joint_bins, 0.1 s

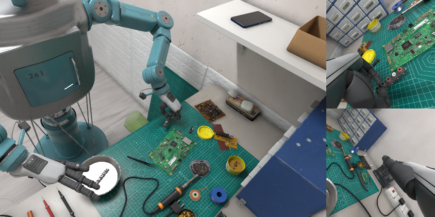R joints 47 35 -29 122 40 -77 18, 547 -141 913, 23 13 -97, 83 48 26, 30, tips 55 104 74, 27 145 95, 5 153 102. L joints 40 71 -58 125 21 -71 85, 453 347 746, 0 0 -100, -92 -38 0, 2, tips 18 -34 106, 18 -57 108, 7 -44 65. Torso joints 218. Camera 852 -150 1500, -45 50 -74, 67 74 9

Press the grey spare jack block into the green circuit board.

128 128 128 128 128 128 128 80 128 128 128 128 128 128 128 128 128 138 124 126 129 126 125 125 0 128 128 128 128 128 128 128 128 128 128
